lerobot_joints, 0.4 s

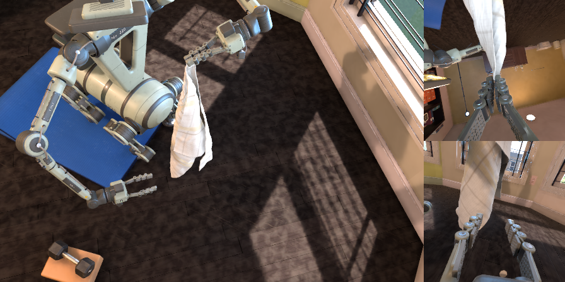R joints 46 68 -106 74 29 63 26, 479 -311 338, 50 86 -14, 86 -50 0, 50. L joints 129 13 -123 53 23 91 -83, 533 -84 950, -47 -82 -34, 87 -50 0, 2. Torso joints 11. Camera 1000 -649 1728, -27 42 -87, 80 60 4
{"right_j1.pos": 46.0, "right_j2.pos": 68.2, "right_j3.pos": -105.5, "right_j4.pos": 74.3, "right_j5.pos": 29.2, "right_j6.pos": 63.0, "right_j7.pos": 26.4, "right_grip.pos": 43, "left_j1.pos": 129.1, "left_j2.pos": 13.0, "left_j3.pos": -123.3, "left_j4.pos": 53.1, "left_j5.pos": 22.9, "left_j6.pos": 90.9, "left_j7.pos": -82.9, "left_grip.pos": 2, "t1.pos": 11.0}

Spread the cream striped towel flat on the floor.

{"right_j1.pos": 46.0, "right_j2.pos": 68.2, "right_j3.pos": -105.5, "right_j4.pos": 74.3, "right_j5.pos": 29.2, "right_j6.pos": 63.0, "right_j7.pos": 26.4, "right_grip.pos": 43, "left_j1.pos": 129.1, "left_j2.pos": 13.0, "left_j3.pos": -123.3, "left_j4.pos": 53.1, "left_j5.pos": 22.9, "left_j6.pos": 91.0, "left_j7.pos": -82.9, "left_grip.pos": 0, "t1.pos": 11.0}
